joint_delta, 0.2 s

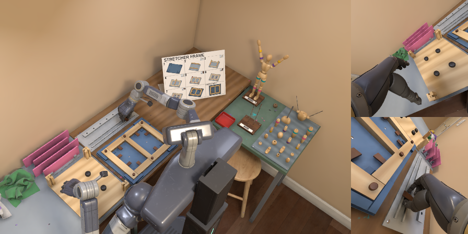R joints 33 76 -77 37 108 -78 -96, 634 -239 10, 17 0 -99, 0 100 0, 13, tips 15 27 125, 15 66 126, 7 43 74, -10 40 66, -22 39 60. L joints -99 -66 140 129 76 -112 27, 348 321 203, 0 0 -100, -100 0 0, 96, tips 15 12 123, 21 -106 124, 4 -106 125, -13 -107 122, -28 -104 102. Torso joints 500. Base. Camera -335 658 1571, 37 -54 -76, -76 -64 9

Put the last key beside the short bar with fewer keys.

R500500500500500500500491t500506500i501494500m499500499r500500500l500500500 B500500500
